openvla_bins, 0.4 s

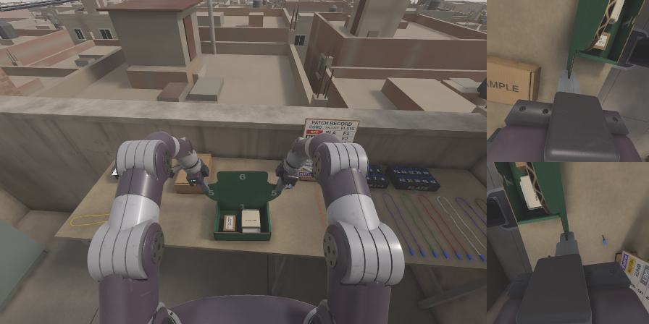R 150 105 835, -24 68 70, -1 -72 70, 2. L -157 106 837, 24 68 70, 2 71 -70, 2. Base. Camera 837, 0 -72 -69

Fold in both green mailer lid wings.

128 130 126 127 143 142 8 129 130 126 125 112 115 0 128 128 128
